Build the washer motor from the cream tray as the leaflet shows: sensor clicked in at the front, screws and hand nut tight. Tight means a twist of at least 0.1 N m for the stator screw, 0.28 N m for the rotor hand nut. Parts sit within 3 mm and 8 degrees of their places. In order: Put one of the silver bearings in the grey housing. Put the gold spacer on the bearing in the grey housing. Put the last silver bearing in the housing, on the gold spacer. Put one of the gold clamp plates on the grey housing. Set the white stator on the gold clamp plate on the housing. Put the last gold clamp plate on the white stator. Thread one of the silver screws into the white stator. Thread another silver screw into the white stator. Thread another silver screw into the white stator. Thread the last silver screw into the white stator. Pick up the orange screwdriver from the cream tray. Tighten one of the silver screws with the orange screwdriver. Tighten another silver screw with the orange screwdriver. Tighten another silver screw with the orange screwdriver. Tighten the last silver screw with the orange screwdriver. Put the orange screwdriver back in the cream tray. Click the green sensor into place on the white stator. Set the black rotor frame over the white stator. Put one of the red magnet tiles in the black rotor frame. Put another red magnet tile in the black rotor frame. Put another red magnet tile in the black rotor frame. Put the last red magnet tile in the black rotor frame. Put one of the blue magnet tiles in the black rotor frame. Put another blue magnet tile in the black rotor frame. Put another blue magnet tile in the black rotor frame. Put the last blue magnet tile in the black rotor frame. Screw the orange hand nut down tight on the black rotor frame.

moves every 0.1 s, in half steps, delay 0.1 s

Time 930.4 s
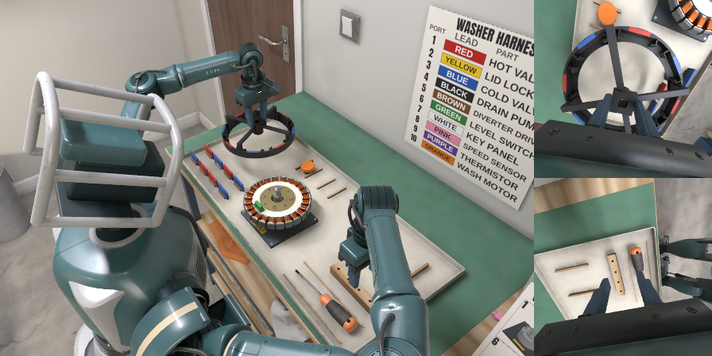C542 R538683370500600500417500444046e530625296 L482679511500600500421500439040e409636493

L523454390500504500500e511468489
L525474380500504500500e517476490
L524490378500504500500e524482489
L524496376500506500500e534482486
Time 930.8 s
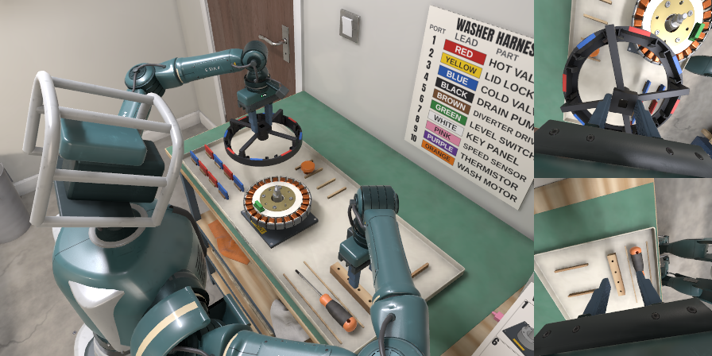C542 R538683370500600500417500444046e530625296 L486671487500600501419500441040e412630491

L524498376e542480483
L526500376498504499500e548478479
L524504382498504499500
L521510394500504500500
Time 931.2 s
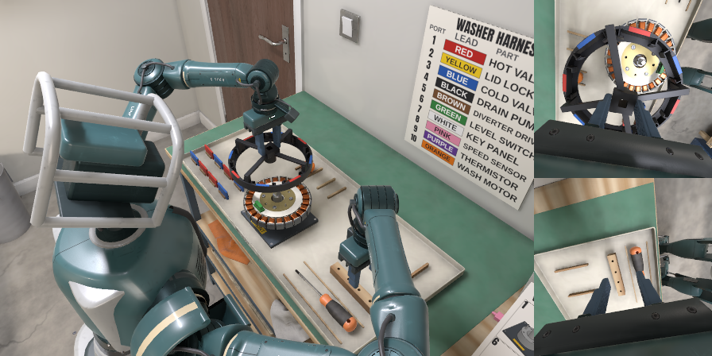C542 R538683370500600500417500444046e530625296 L491671461500600501417500444040e420626488

L516528422500504500500
L510546452
L504544480
L501532494
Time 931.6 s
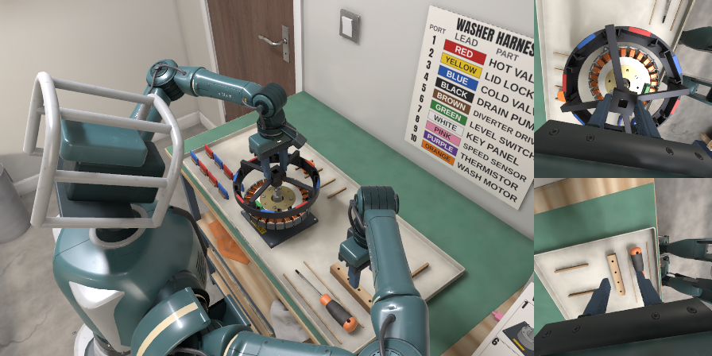C542 R538683370500600500417500444046e530625296 L494678446500600501416500445040e429625484

L501514498
hold
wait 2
L499500502
L499502502499502502500
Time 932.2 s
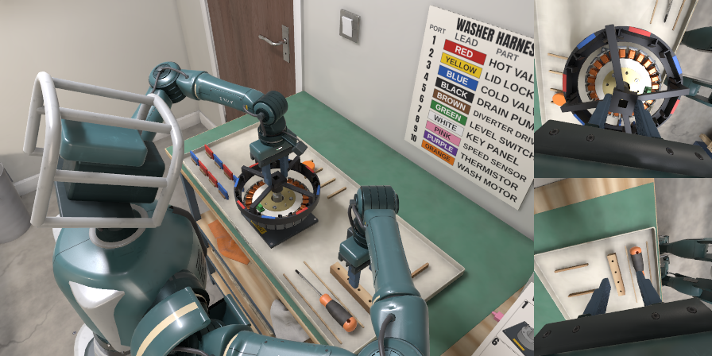C542 R538683370500600500417500444046e530625296 L494681446500600500416500445040e430627485

L499506502
L500508500
L500510500
L500508500
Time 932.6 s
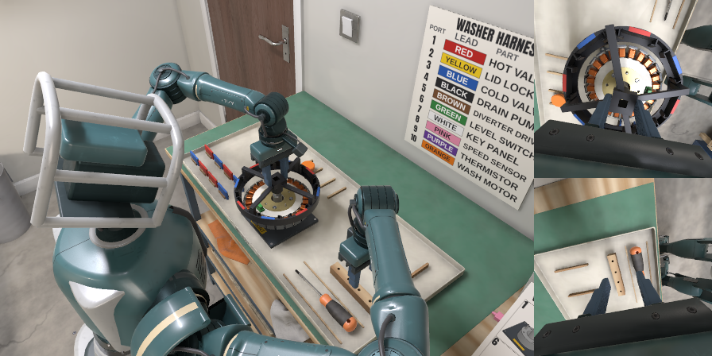C542 R538683370500600500417500444046e530625296 L494683446499600500416499446040e430628485

L500508500
L500508500
L500510500
L500510500
